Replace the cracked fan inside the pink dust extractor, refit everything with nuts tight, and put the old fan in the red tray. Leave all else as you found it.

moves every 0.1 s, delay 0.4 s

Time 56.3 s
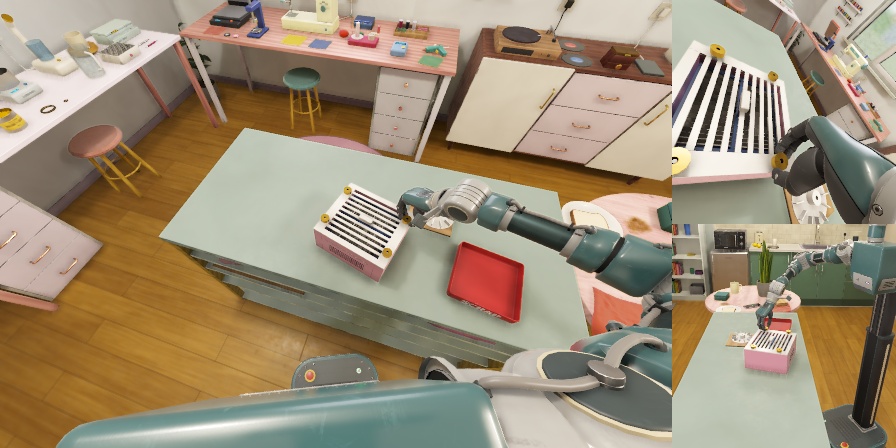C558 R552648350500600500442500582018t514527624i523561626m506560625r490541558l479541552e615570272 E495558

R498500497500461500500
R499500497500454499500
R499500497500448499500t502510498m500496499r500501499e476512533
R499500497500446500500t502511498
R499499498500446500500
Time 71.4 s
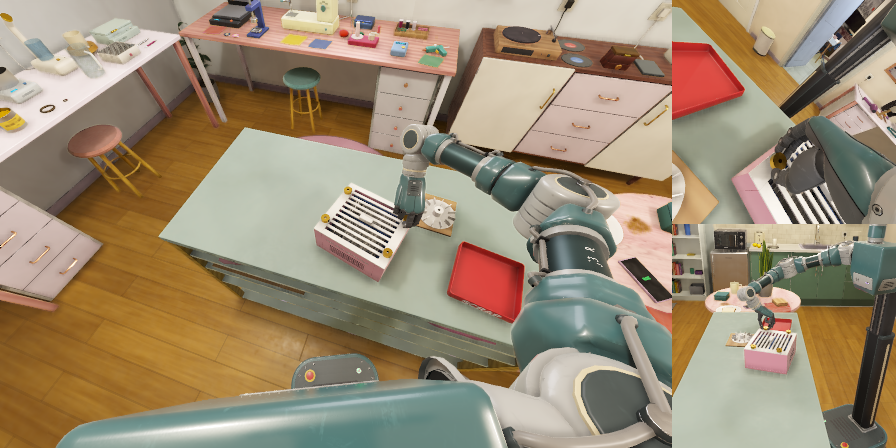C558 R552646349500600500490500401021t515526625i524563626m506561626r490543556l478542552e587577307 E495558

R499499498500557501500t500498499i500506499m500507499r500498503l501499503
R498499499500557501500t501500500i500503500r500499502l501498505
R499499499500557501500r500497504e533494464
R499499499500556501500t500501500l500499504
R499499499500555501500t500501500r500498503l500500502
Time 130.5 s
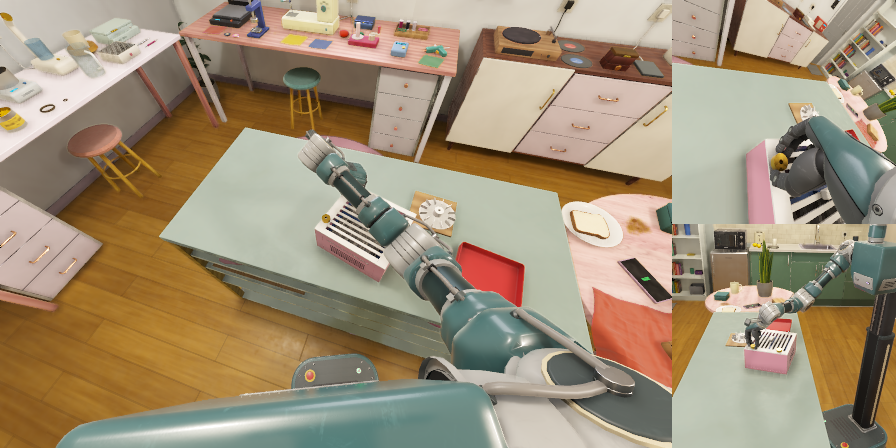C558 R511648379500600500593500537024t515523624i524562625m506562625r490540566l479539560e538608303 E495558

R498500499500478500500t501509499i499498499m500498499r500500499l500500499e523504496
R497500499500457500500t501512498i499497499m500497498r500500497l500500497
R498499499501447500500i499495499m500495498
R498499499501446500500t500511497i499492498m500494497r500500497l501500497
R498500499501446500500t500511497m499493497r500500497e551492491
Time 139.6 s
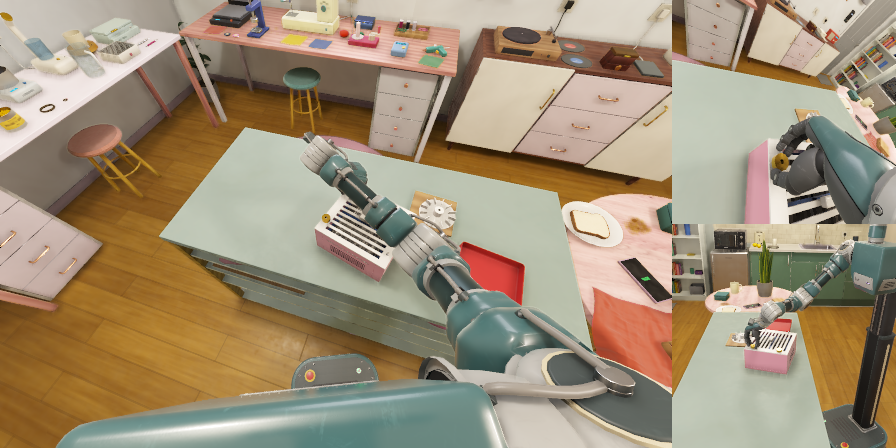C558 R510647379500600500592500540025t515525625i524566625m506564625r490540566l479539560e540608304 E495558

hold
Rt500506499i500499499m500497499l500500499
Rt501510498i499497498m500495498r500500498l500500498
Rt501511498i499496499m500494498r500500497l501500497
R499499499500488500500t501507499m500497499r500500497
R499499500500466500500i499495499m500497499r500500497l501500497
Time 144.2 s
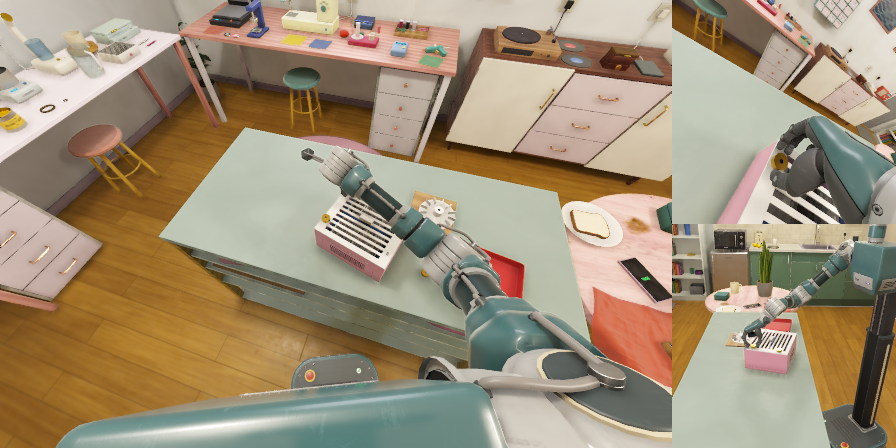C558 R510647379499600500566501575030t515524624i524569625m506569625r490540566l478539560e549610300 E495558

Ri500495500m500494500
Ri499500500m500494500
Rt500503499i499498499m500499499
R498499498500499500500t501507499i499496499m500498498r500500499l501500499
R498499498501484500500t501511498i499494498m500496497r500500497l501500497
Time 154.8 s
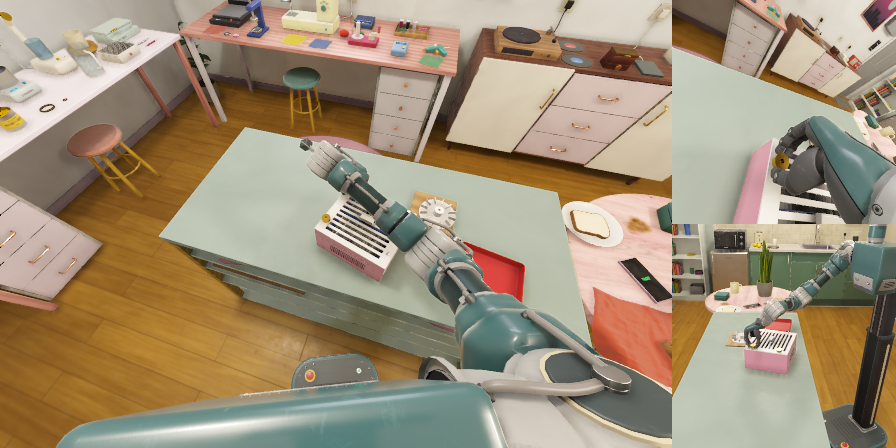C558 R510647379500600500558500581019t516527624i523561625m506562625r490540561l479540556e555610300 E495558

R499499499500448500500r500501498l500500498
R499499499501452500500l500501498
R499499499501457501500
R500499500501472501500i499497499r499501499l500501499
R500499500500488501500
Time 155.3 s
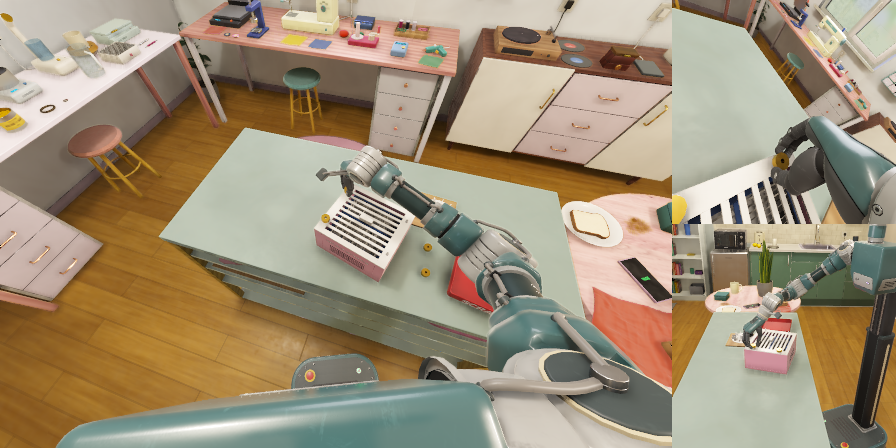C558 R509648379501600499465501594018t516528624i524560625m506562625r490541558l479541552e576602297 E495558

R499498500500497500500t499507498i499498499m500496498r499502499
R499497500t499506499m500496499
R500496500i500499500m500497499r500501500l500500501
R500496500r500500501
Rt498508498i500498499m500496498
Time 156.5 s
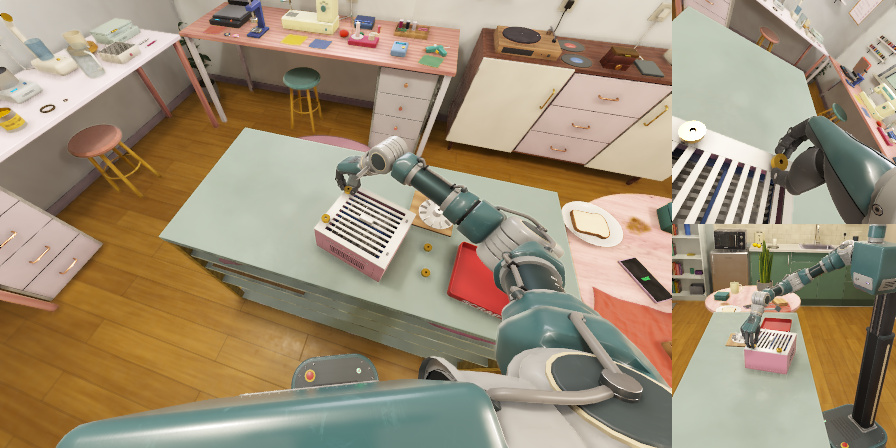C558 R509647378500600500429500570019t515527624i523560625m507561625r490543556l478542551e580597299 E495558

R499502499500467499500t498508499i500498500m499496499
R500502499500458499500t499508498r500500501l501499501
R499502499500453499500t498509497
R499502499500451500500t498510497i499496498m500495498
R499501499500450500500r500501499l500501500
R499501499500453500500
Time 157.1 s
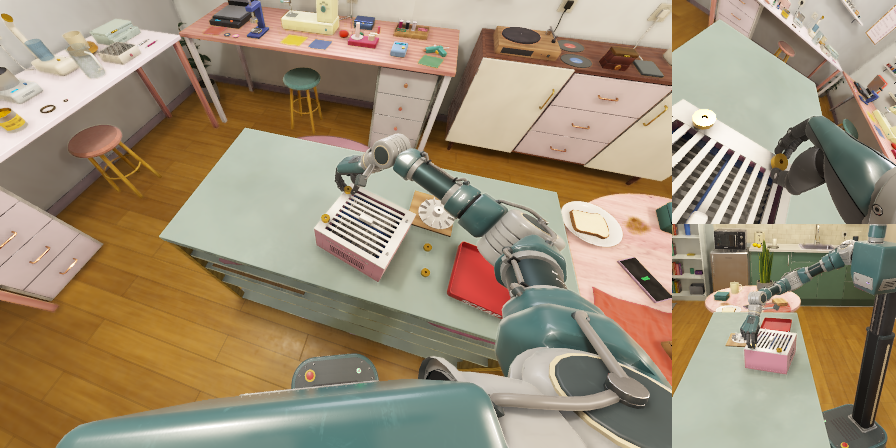C558 R509647379500600500410500544019t516527625i524560625m506561625r490543556l478542551e577593305 E495558

R499500499500469500500
R498500498500487499500t496509498
R499499498
R499498499
R498497499500500500500
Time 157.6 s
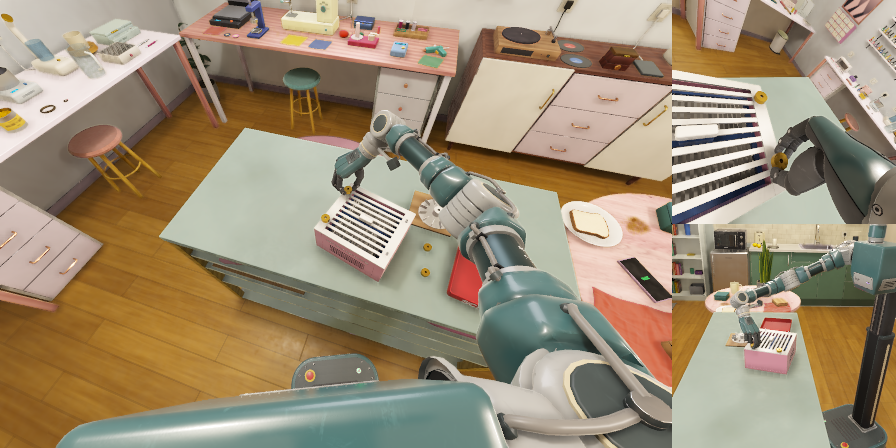C558 R509647379500600500405500468018t517527624i524560625m506561625r490543556l478542551e559587315 E495558

hold
R498498499
hold
hold
hold
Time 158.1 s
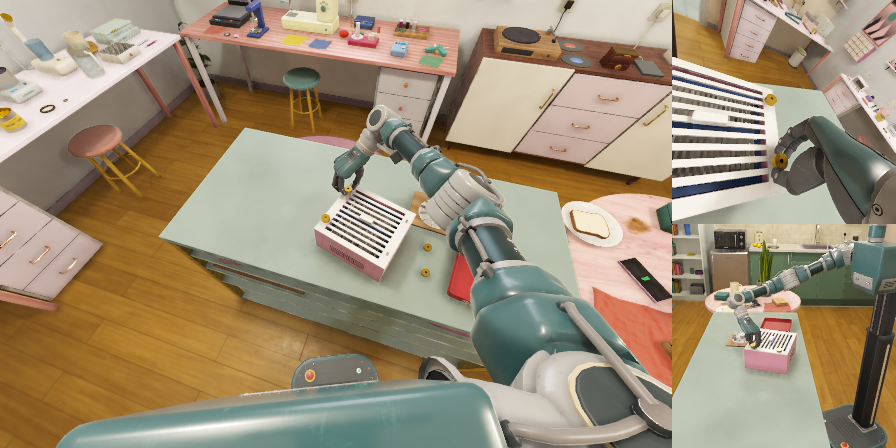C558 R509646378500600500410500457018t515527624i524560625m506562626r490543556l478542551e556585317 E495558

R498498498t500509498l501500499
hold
R498498498
hold
hold
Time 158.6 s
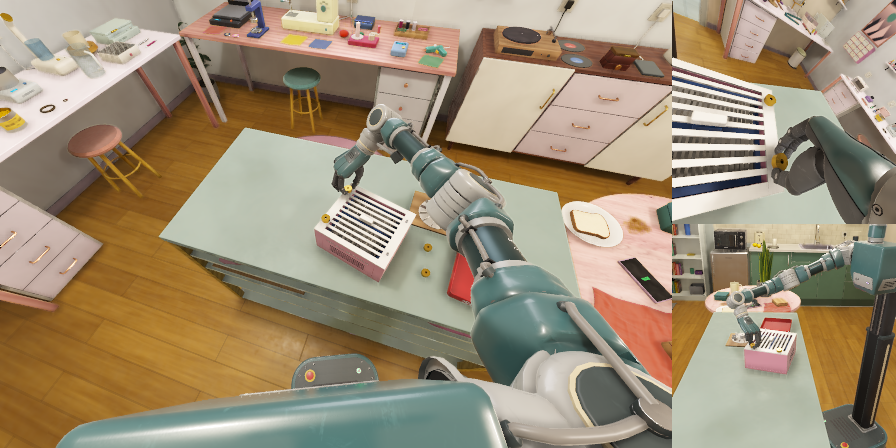C558 R509646378500600500410500457018t514527624i524560625m506562626r490543556l478542551e556585317 E495558

R499499498
hold
hold
R499495499
R498490498t500506499i499499500m500496498l500500501
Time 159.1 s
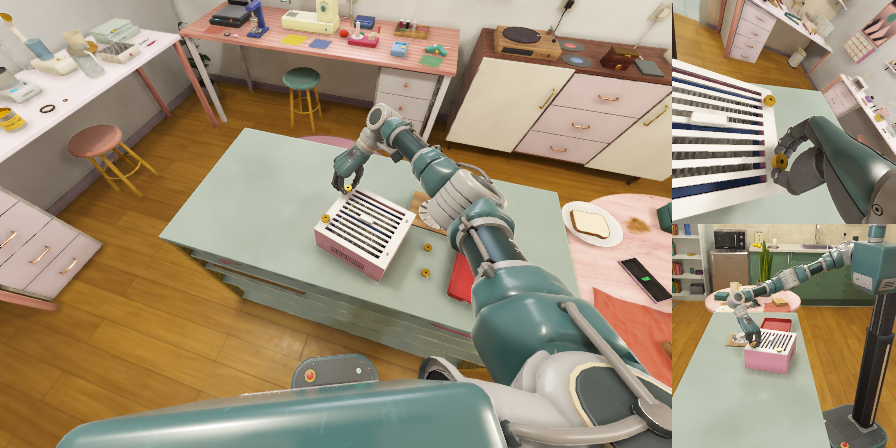C558 R509646378500600500410500457018t515527624i524560625m506562626r490543556l478542550e556585317 E495558

R495486497500501500500m500497499r500499502l500499502
R492486495500502500500t500505499
R485488493500504500500m500496498r500499503l501499502
R478493491500505500500m500495498r500499502l501499502
R470499490500506500500
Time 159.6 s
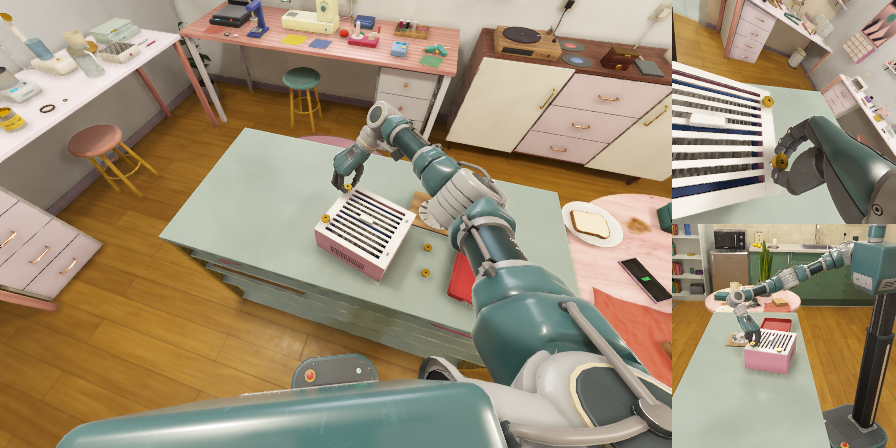C558 R509643378500600500410500457019t514527624i524560625m506562626r490543556l478542551e557584316 E495558

R464503488500507500500e493506499
R458508485500507500500t501505499r500500501l500500501e490508499
R452511483500507500500
R447515482500508500500
R444516482500508501500
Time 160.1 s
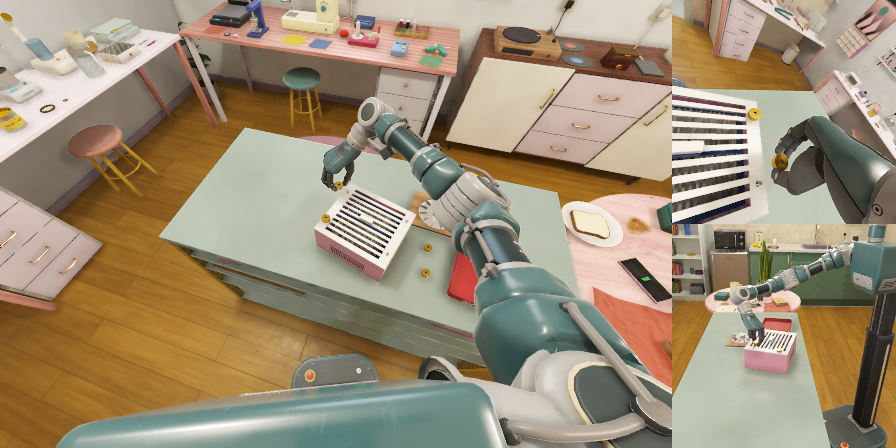C558 R498640375500600500406500465019t514527624i524560625m507562626r490542560l479540554e557587315 E495558

R449516483500507501500t500506499
R455515485500507500500r500500499
R461515486500508500500i500498499l500500499
R464516487501508500500e479506496
R468517488501507500500t500507499e480505496
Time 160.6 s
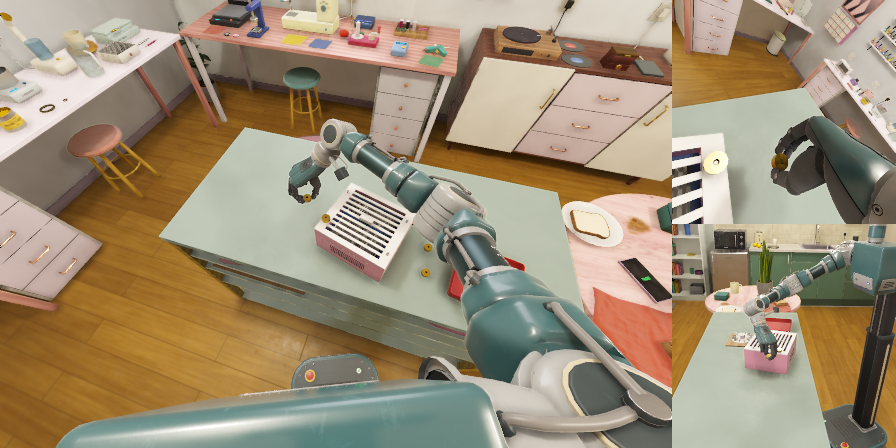C558 R474646367500600500403500477019t515527624i524560625m507562626r490542560l478540555e549592314 E495558

R472519490500507501500t500506499
R476521492500508501500i499498500
R479521493500508500500t500505499m500496499
R483522493500507500500l501500501
R486523494501506500500t500506498
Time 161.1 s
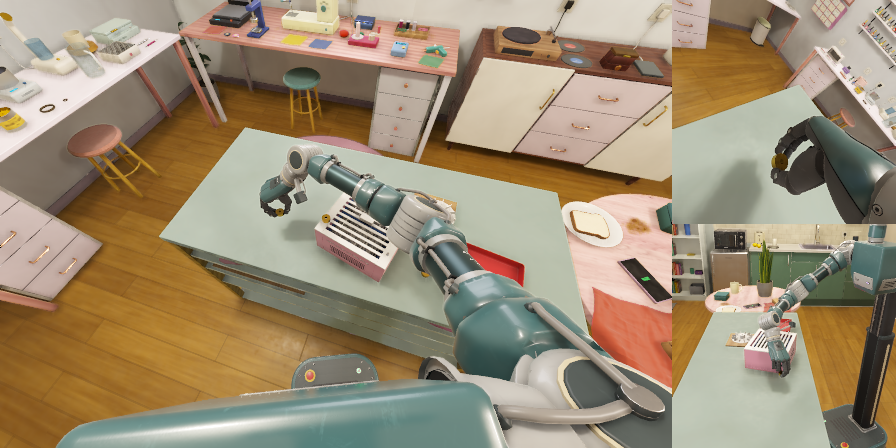C558 R453656360500600500400500492019t515527625i524560625m507562626r490542560l478540554e535598311 E495558

R491525495501505500500e487504495
R494523497500504500500t500505499e488500497
R498518499500503500500t500506499e491499499
R499512499501502500500t500505499r500500501e493499500
R500507499e496498500
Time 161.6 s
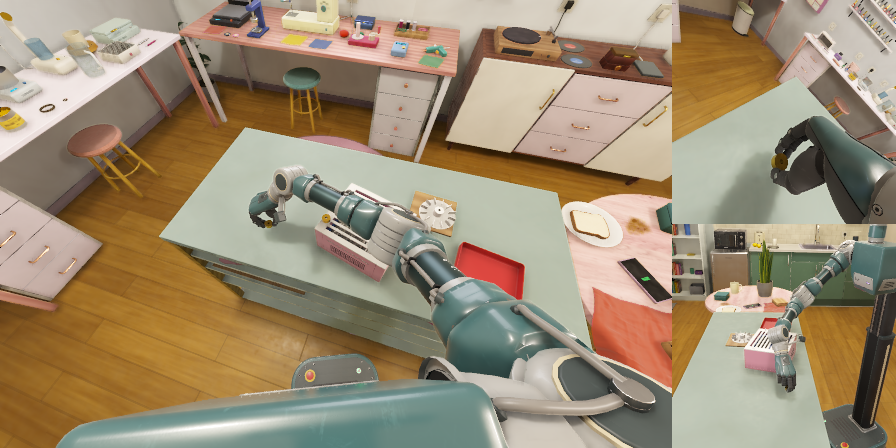C558 R444667358500600500400500504019t515527625i524560625m507562626r490542560l479540554e528601308 E495558

R500503499t500504500i500499500m500497499e496497501
Rt500501500m500499500r500500499e497497502
R500500498500499500500t500499500i500501500m500501500
Rm500501500
Rt500498500i500502500m500502500
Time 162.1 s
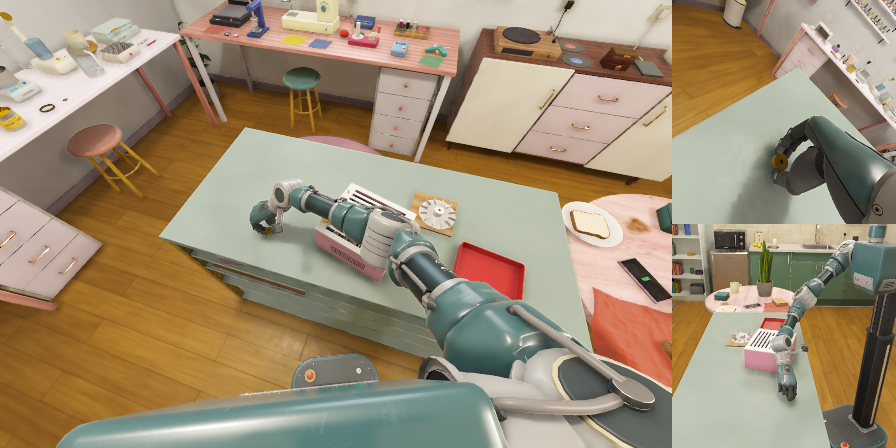C558 R442676357500600500400500509019t515527624i524560625m507561626r490542560l479540555e525601307 E495558

Rt500498500i500503500m500503500
Rt500495500i500508500m500507500r500500501l500500501
Rt500494500i500511500m500510499r500500502l500500502
Rt500497500
Rr500500502l500500502
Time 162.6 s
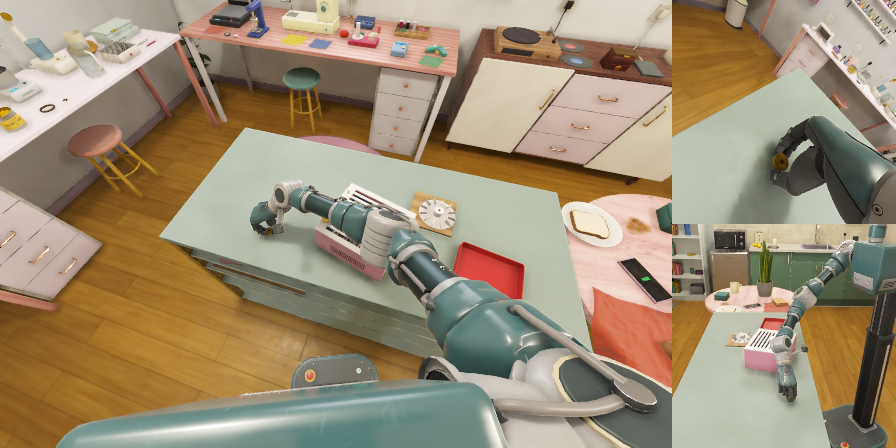C558 R442677357500600500400500508023t515525625i524561626m507563626r490542560l479540555e524600308 E495558

R500498499t500501500m500501500r500500502l500500502
R499494499e501495505
R500488499r499500502e506492508
R502479500500504500500l500499501e515490510
R503474499500509500500
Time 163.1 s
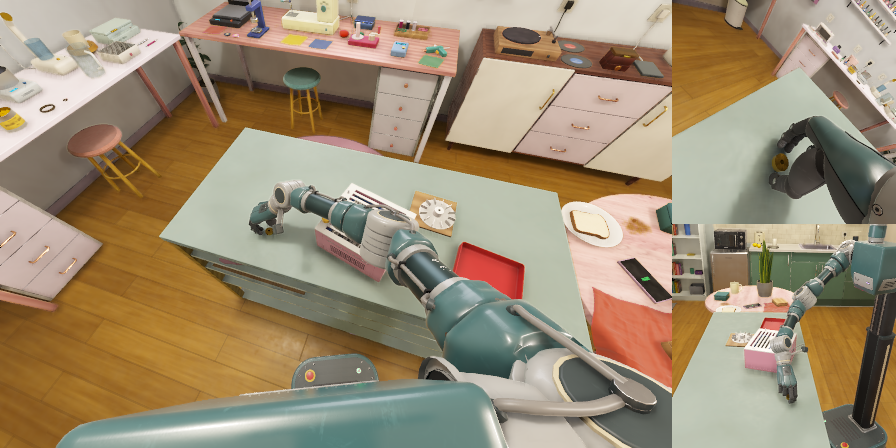C558 R442677357500600500400500508039t515520625i524573626m507574625r490542562l478540557e524600308 E495558

R506471498500515500500r500499501
R509472497499521500500l501500501
R513474497499527500500e530496504
R516476496499531500500t500502500i500498500m499498500r500500501e527503498
R520477497499532500500t500505499i500497499r501500500l500500499e525506495
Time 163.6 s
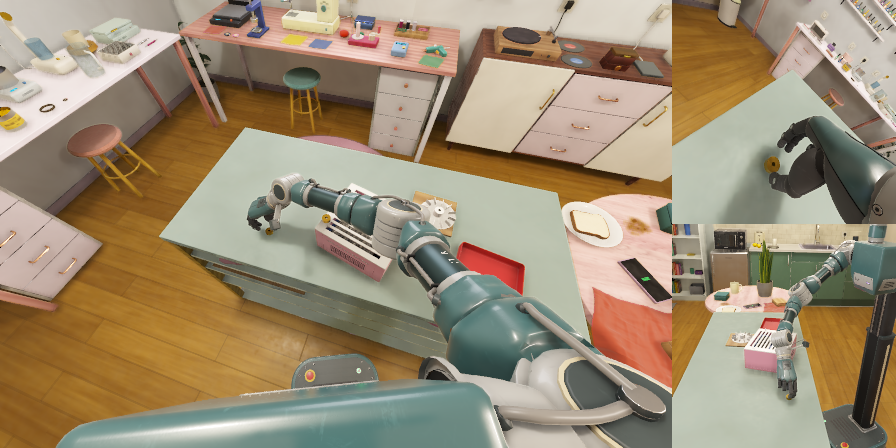C558 R443669358500600500401500514038t515520625i524573626m507574625r490541565l478539559e531596312 E495558

R524477497500533500500t500501500i500499500r500500501l500500499e522506494
R528480497500533500500l501500500e520507493
R530480497500533500500l500500501e517507492
R533483496499533500500e515507492
R537484495499533500500e515506493
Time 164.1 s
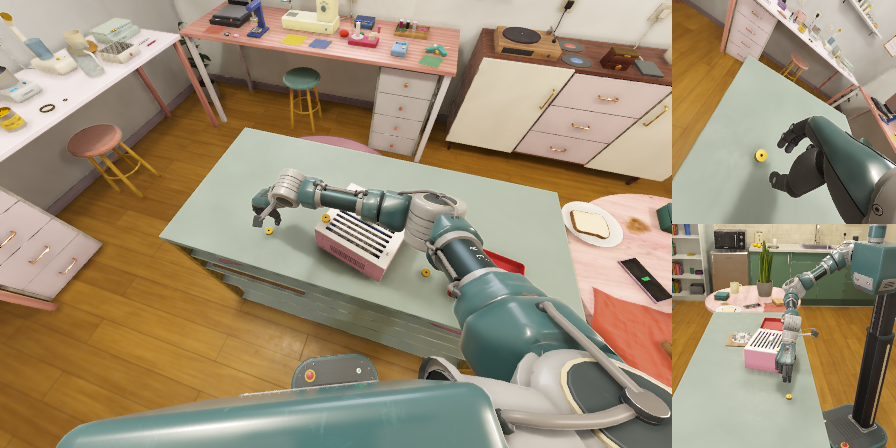C558 R452654356500600500423500564033t515523624i524571625m506572625r490541566l479539559e549596312 E495558

R544484494499533499500e518505492
R549483494499533499500e519503492
R546486494499533499500e515504492
R539491495499533499500e507505494
R529498496499532499500e497508495
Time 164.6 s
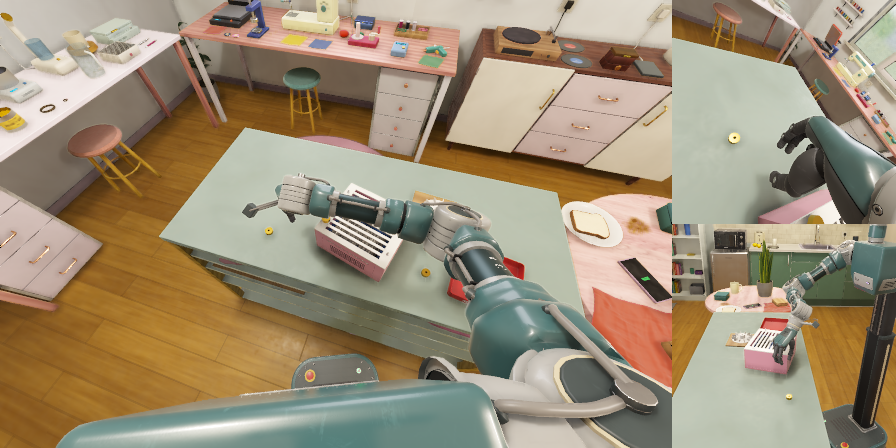C558 R468645355499600500468500595035t515522625i524572626m506572625r490541567l478539560e557599309 E495558

R519503497499531499500e488510497
R509508497499528499500e481510498
R502509498499524499500
R500507498499516499500
R499505498499510500500
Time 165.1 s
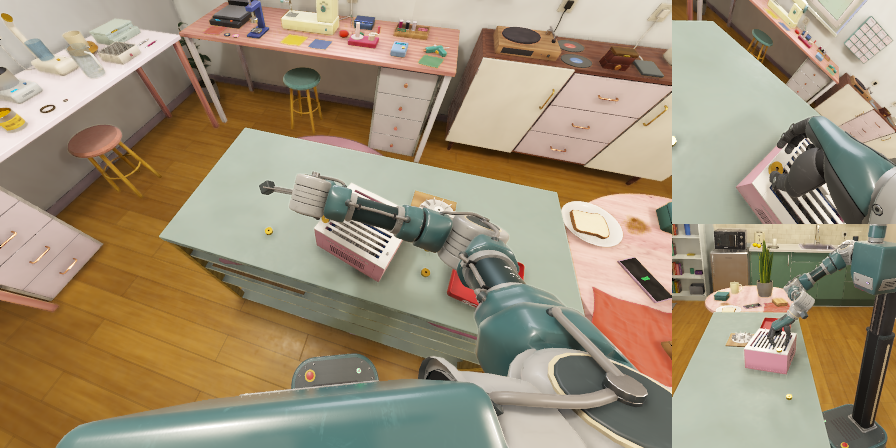C558 R491639353499600501533500594035t515522625i524572626m506572625r490541567l478539560e561603305 E495558

hold
R499501499
hold
hold
R499505499
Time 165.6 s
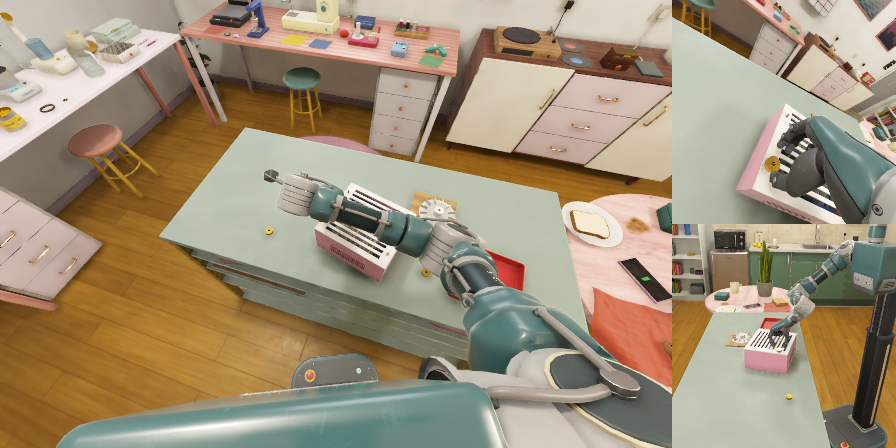C558 R493642352499600500562500579035t515522625i524572626m506572625r490541567l478539560e555606303 E495558

R499510499t500504500i500497500m500497500
R499511499t500506500i500494500m500495500
R499510499t500506500m500495500
R499507499t500505500i500494500m500495500
R500505499t500500499i500494500m500495500
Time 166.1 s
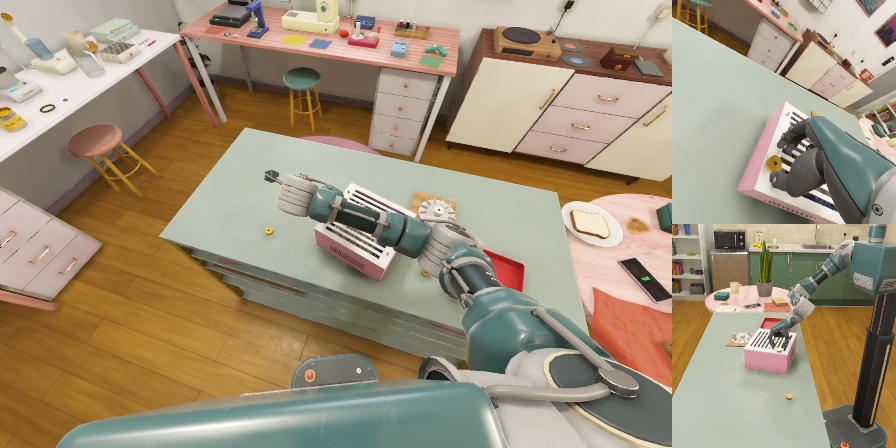C558 R493644352500600500562500579035t515522625i524572626m506572625r490541567l478539560e554606303 E495558

Ri500494500m500495500
Ri500494500m500495500
Ri500499500m500495500
Rt500503500i500497499m500499499
Rt500510498i499495498m500497498r500500498l501500498
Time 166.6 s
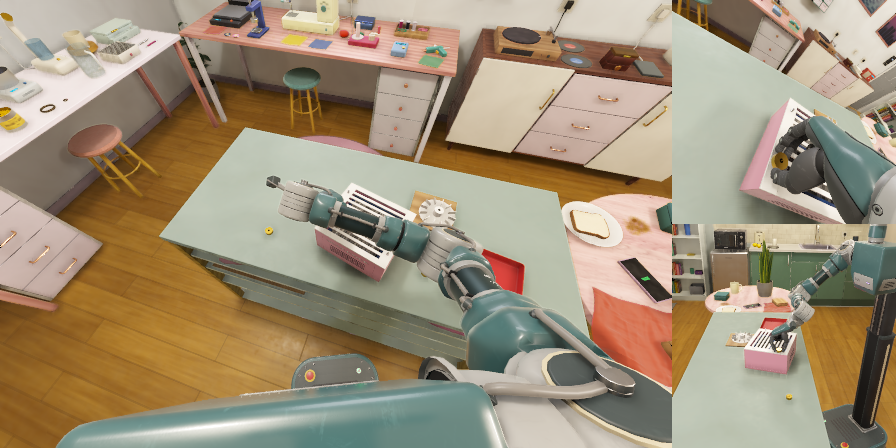C558 R493648352500600500562500579022t515526624i524562626m506563625r490541567l478539560e555608302 E495558

Rt501516496i498492497m500494497r500500497
R499499498500497500500t501517496i498492497m500493497r500500497l501500497
R499499499500480500500t501517496i498491497m500492497r500500497
R499499499501460499500r500500497l501500497e539484502
R499499499501451500500t500517495i499490497r500500497
R499500499501449500500t500519494i499489496m500491496r500500497l500500498
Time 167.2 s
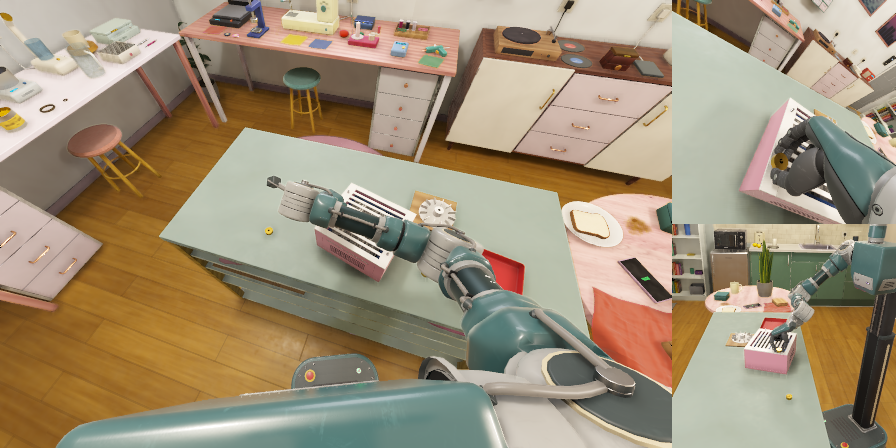C558 R493648352500600500561500579018t516527624i524560625m506561625r490540564l479539558e555608302 E495558

R498500499501449500500r500501497l500500498e542475498
R498500499501449500500l500501498
R499500499500449500500i497490497m499491496r500501497l500501498
R499500498500451500500
R499500498501456500500e512465512
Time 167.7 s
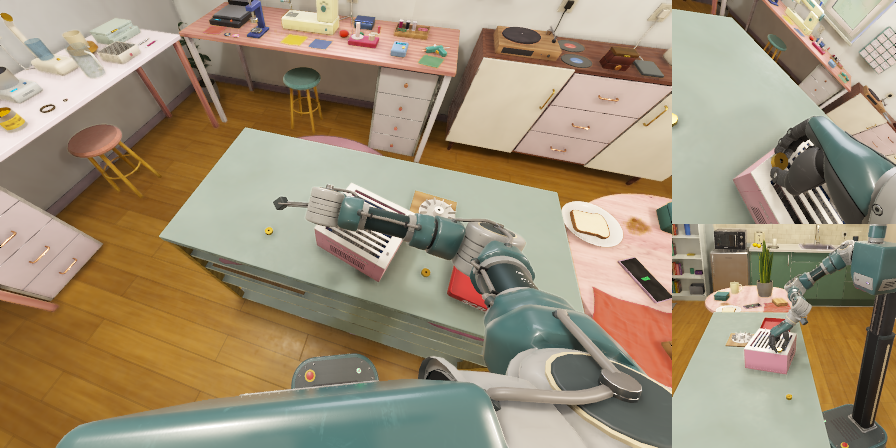C558 R493648352500600500500500600018t516528624i524560626m506561625r490540560l479539555e572601301 E495558

R499500499501461501500t501518495r500501499l500501499
R500500499500463500500
R500500499500464500500
R499500500500464500500
R499500499500462500500
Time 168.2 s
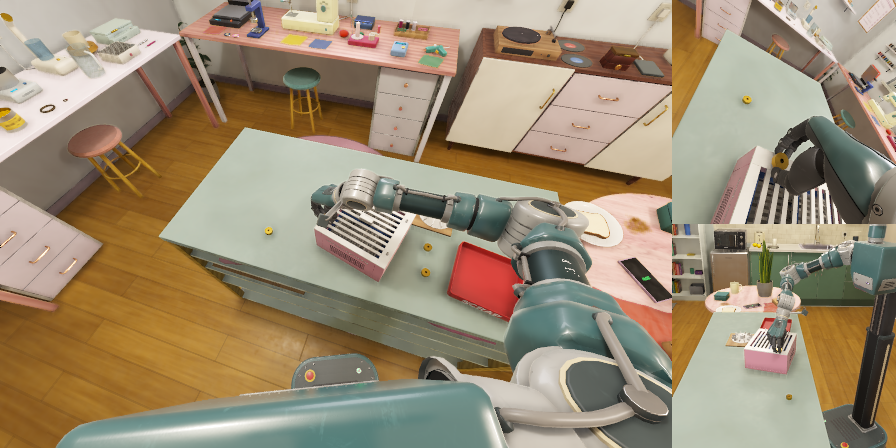C558 R492648352501600500422501563017t516528624i524560626m506561625r490541557l478540552e585585304 E495558

R499500499500457500500
R499500499500452500500
R499500499500450500500
R499500499500449499500
R499500499500449499500
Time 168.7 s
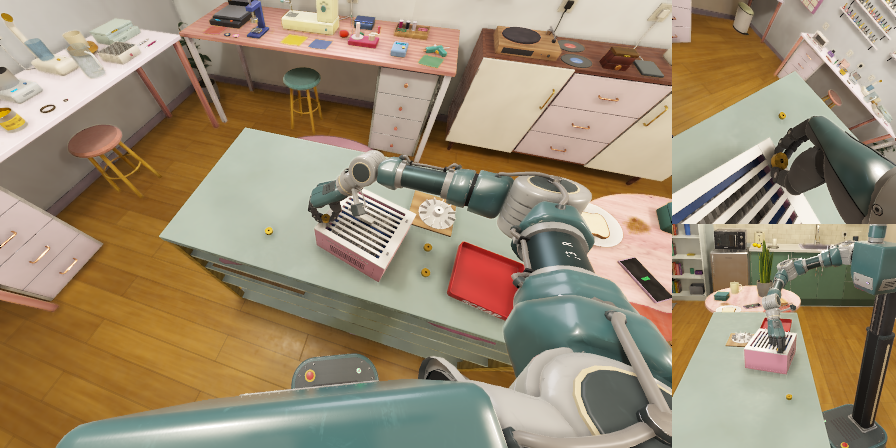C558 R492648352500600500400500492018t516528624i524560626m506561625r490542556l478541551e578580311 E495558

R499500499500448499500e449489515
R499499499501448499500t499518494r499501499l500501500
R499499499500454499500t499512497i499493498m500494498r500501500e456488508
R499499499500473499500t500503499i500498499m500499499r501500500l500499500
R499499499500490500500t500499500i500501500m500501500r500499500l500499500
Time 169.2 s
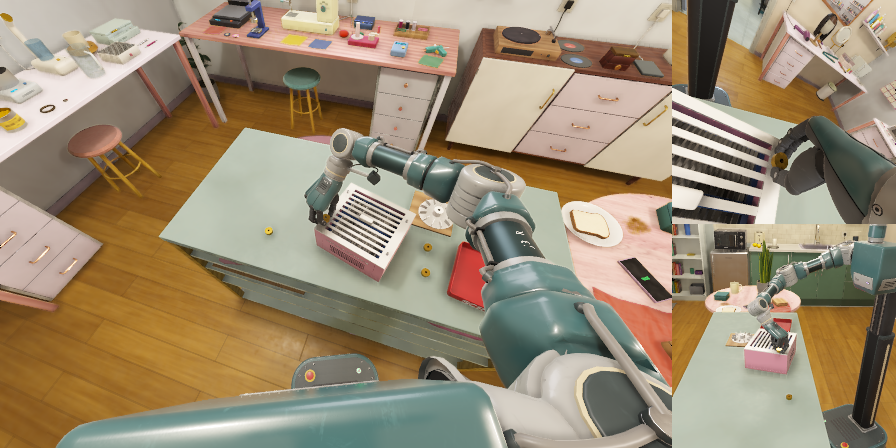C558 R492648352500600500446500416018t516528624i524560626m506561625r490542556l478541551e554579320 E495558

Rt500499500i499501500m500501500
Rt500498500i499501500m500501500
R499500498500500499500t500498500i500502500m500502500
Rt499494500i500508499m500508499r500500502l501500501
Rt499496500i500508499m500507500r500499504l501498503
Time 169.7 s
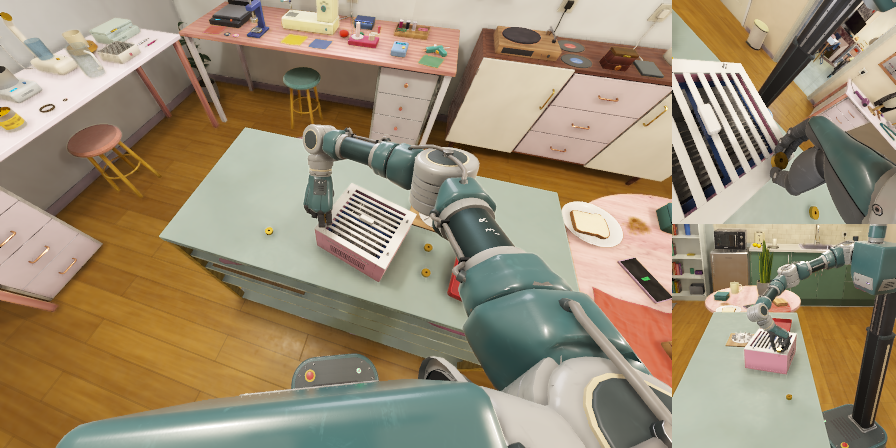C558 R493647352499600500495500400021t517526624i524562626m506562626r490542556l478541551e544576322 E495558

Rt499499500m500504500l501498505
R499499499500506500500t499502500i500501500r500499506l500499503
R499499499500525500500l500500502
R499499499500542500500r500500504l501500502e536506494
R500498499500550500500r500500502l501500502
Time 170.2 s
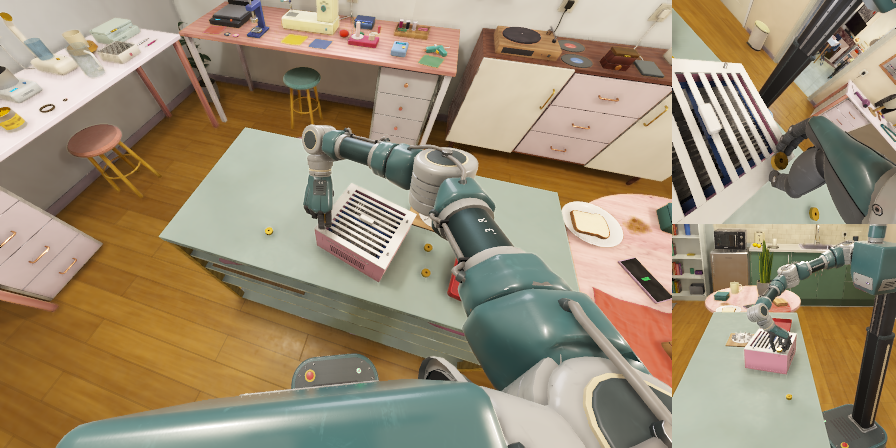C558 R493648351500600500495500400032t516522624i524569625m506569625r490541558l478540552e544576322 E495558

R499498499500551501500r500500502
R499498499500552501500l500500502e548503485
R498499499500551501500
R499499500500550501500
R499500500500548501500l500500501e534494485
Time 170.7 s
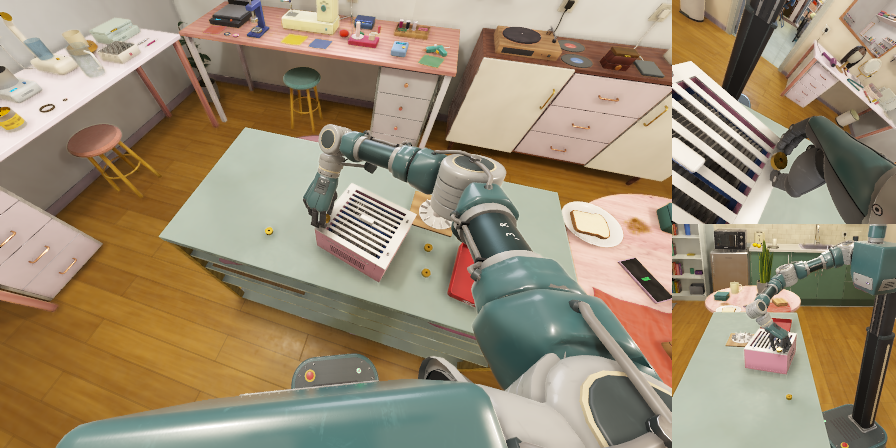C558 R493647351501600500439500421032t515523624i524570625m506570625r490540565l479539557e562579317 E495558

R499499499500544501500
R499499499500539501500
R499499499500536501500e513509488
R498499499499536501500e509529481
R499500499499538501500e503542477
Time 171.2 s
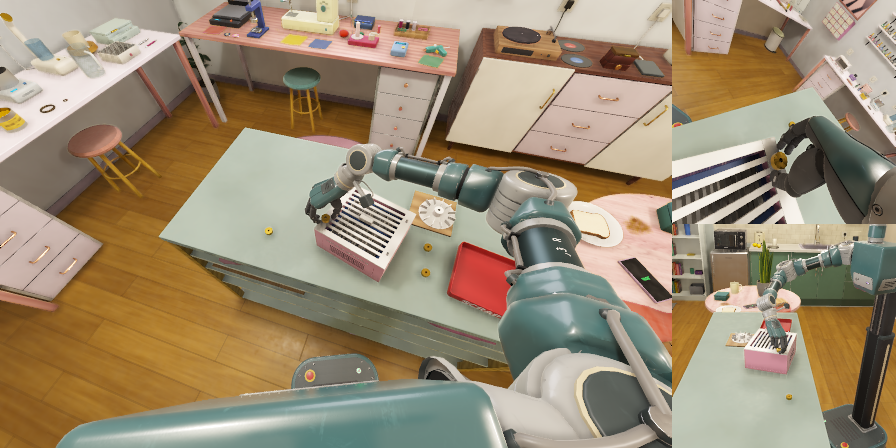C558 R492648352501600500400501499031t515523624i524570625m506570625r490540566l479539559e581577310 E495558

R500500500500541500500e496542478
R501500500500546499500
R500499501500549500500
R499500501500550500500
R500500500500551499500
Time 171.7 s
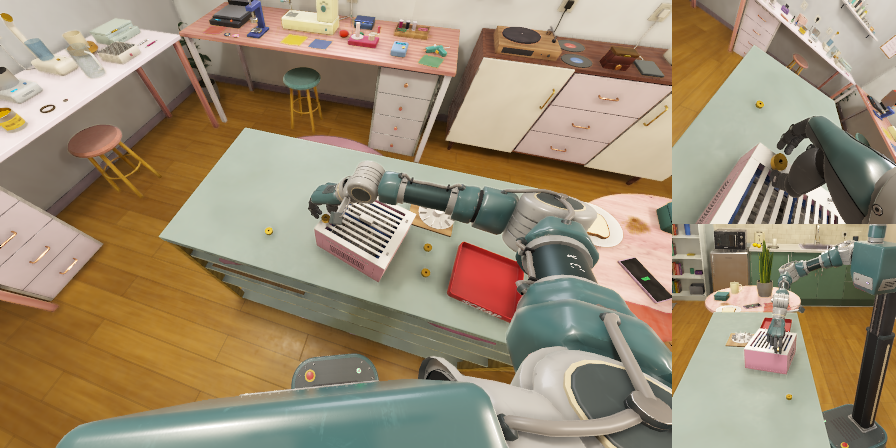C558 R492648352500600499422500563031t515523624i524570625m506570625r490540566l478539560e584590301 E495558

R500501499500552499500e457523503
R500501498499552499500t500505500i500495500m500495500
R499501498499551499500t499500500
R499501498499540499500t500499500i500495500m500495500
R499501498499521499500i500495500m500495500
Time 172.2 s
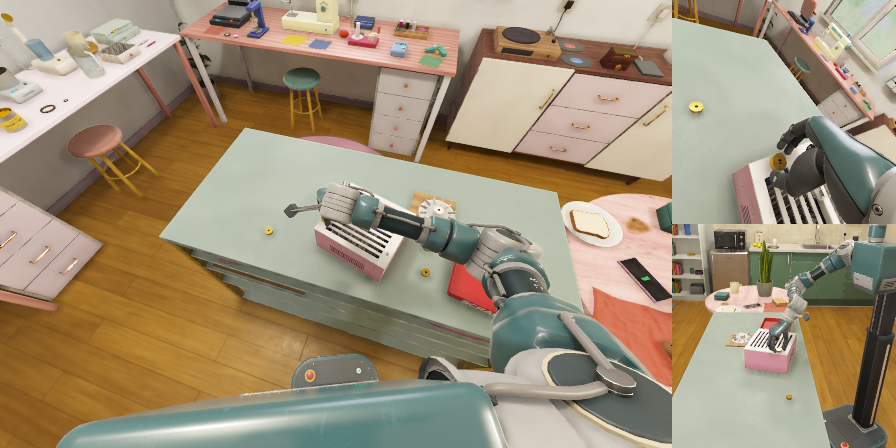C558 R493648353499600500501500600032t515523624i524570625m506570625r490540566l478539560e569606299 E495558

Ri500495500m500495500
Ri500495500m500495500
R499499498500500499500i500495500m500495500
Ri500499500m500494500
R498500499t500503500i500498499m500499499
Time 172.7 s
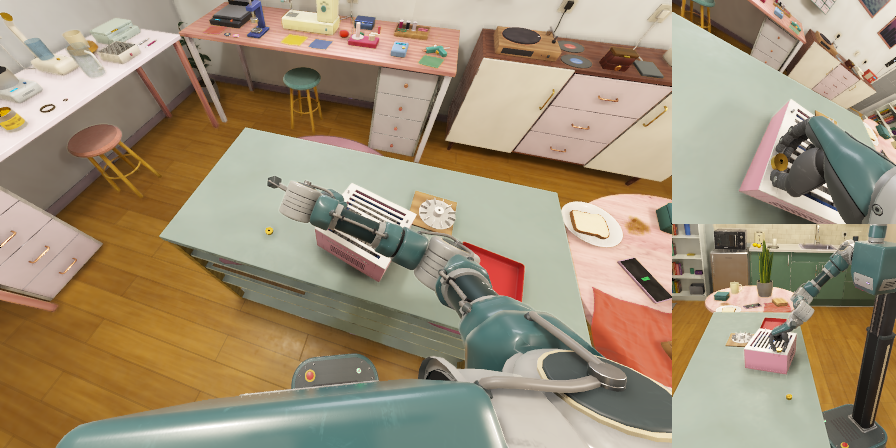C558 R493648352499600500561501579025t515523624i524564625m506563625r490540566l478539560e554612298 E495558

R498500498500487500500t500508499i499496499m500497498r500500499l500500499e514495503
R497500498500465500500t501512498i499494498m500495497r500500497l501500497
R497500499501450500500t501510498i499493498
R497500498501444500500t501506499i499494498m500495498r500500497l501501497e552477499
R497500498501444500500t501507498r500500497
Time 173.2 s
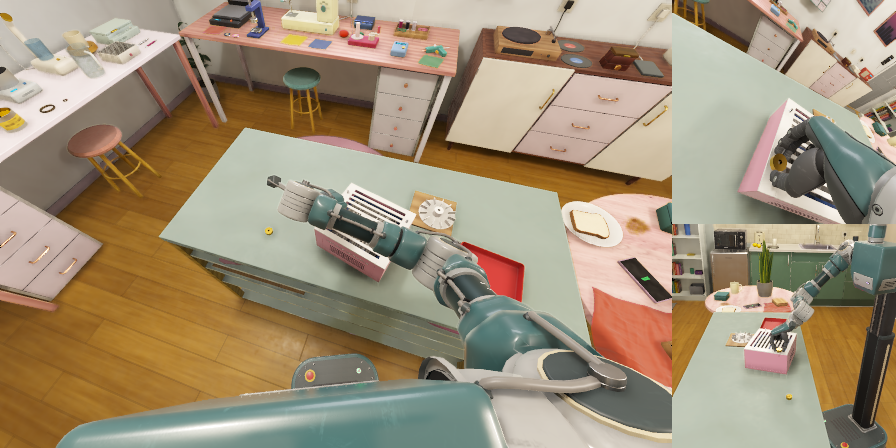C558 R493648352500600500561500579021t515524624i524560626m506559626r490540566l478539560e555611299 E495558

R497500497500444500500t501509498i498493498r500500497l500500498
R498500497500447500500t500510497m499494497r500500497l500500498
R498500497500452500500t500509498i499492497r500500497l500500498e523464510
R499500497500456500500l500501498
R499500497500459500500t501509498r500501498l500501498
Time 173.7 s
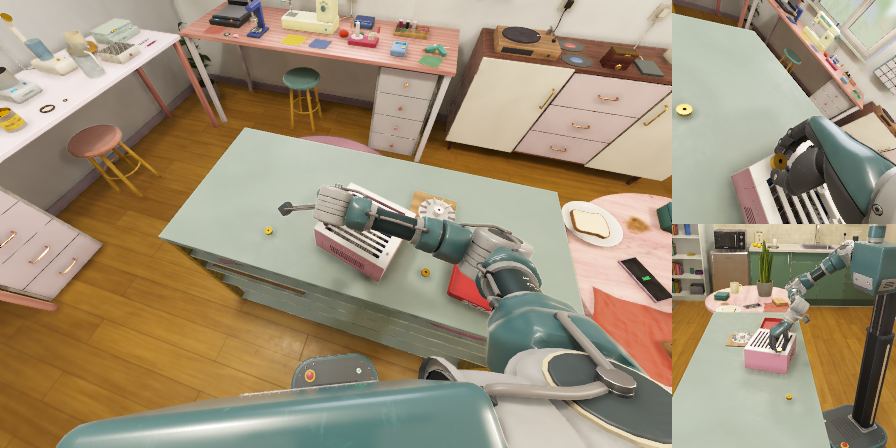C558 R492648352501600500473500596019t515526624i524560626m507559626r490540561l479540555e578599299 E495558

R500500497500461500500
R500500498499461500500
R500500498499460500500r499501499l500501499
R500500498500458500500
R500500498500454500500
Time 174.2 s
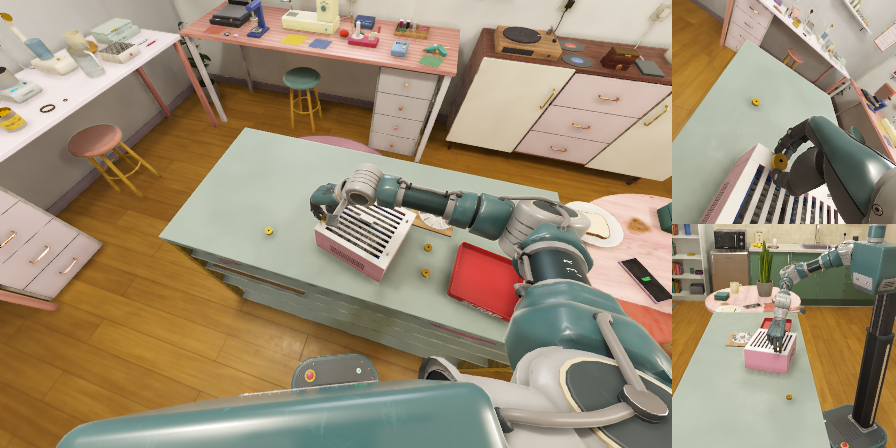C558 R492648352501600501410501543018t514526624i524560625m506559625r490541558l479541552e585584305 E495558

R500500498500449499500r500501499
R500500498500445499500
R501500498500443499500
R501499498500443499500e445487520
R501499499500444498500
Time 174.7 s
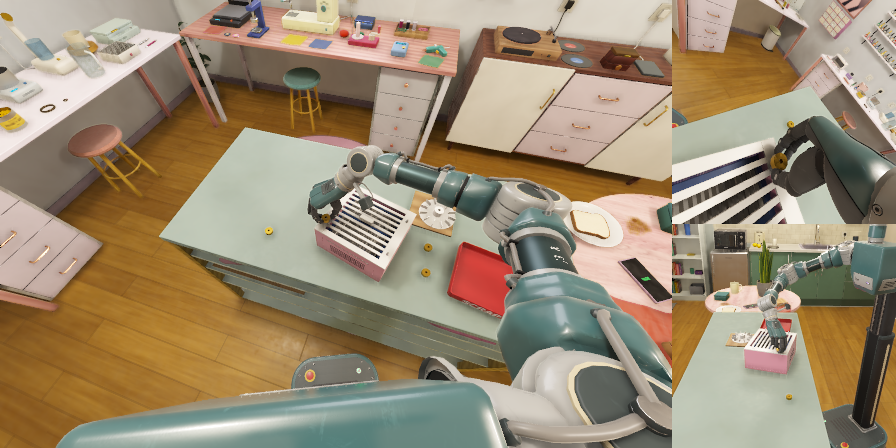C558 R492648352500600501406500467018t515526624i524560625m506559625r490542557l478542551e572584312 E495558

R501499500500454498500t501505499i499496499m500497499e453487511
R500499500500475499500t500501500i500499500m500499500
R500499500501491500500t500499500i500501500m500501500
Rt499498500i500501500m500502500
R500500499500510499500t500498500i500501500m500502500
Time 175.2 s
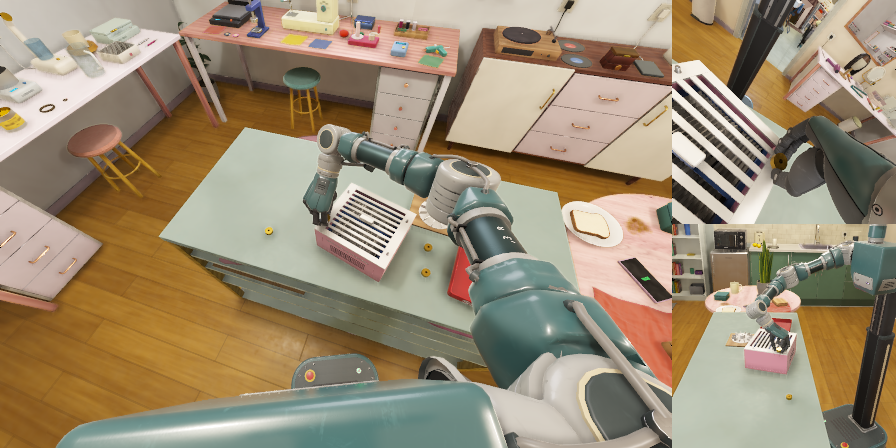C558 R493647351499600500479500402018t515526624i524560625m506559625r490542556l478542551e546579321 E495558

R499500499500532499500t500497500i500502500m500502500
R499500499500549500500t500496500i499508499m500509499r500498502l500499501e543508491
R500498499500555501500t500498500i499507499r500498506l500499503
R499498498500557501500t500501500m500506500l500499503
R498499499500557501500l501498506e551504480
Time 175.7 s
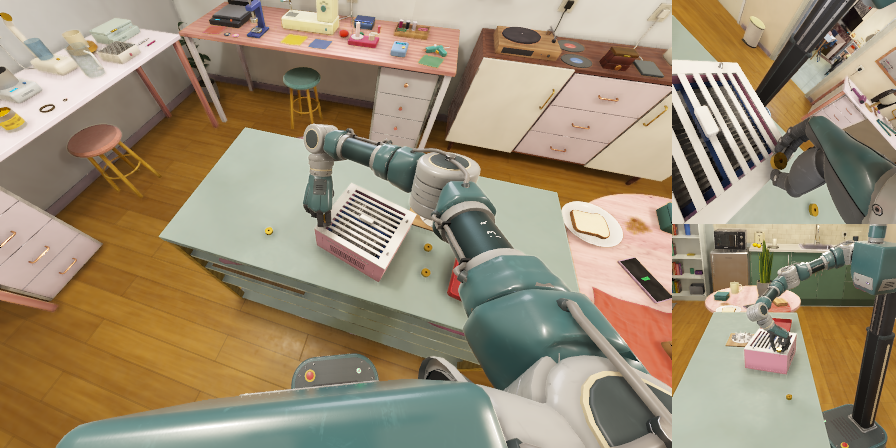C558 R493647352500600500482500402023t515524624i525563626m506562626r490542556l478542551e549579320 E495558

R498499499499554501500r500500502
R498499499499548501500r500500502l500500503
R498500499500544501500r500500502l500500502
R498499499500541501500r500500502
R499499498500539501500r500500502e515508486
